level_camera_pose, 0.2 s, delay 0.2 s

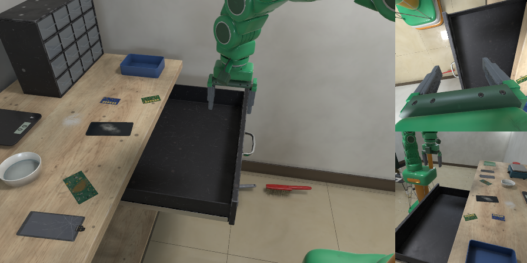R 92 470 674, 0 100 0, -98 0 18, 94. Camera 804, 1 64 77, 100 -1 0
R523617419500600500402500518094

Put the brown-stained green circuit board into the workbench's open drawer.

R520618417500600500401500515094
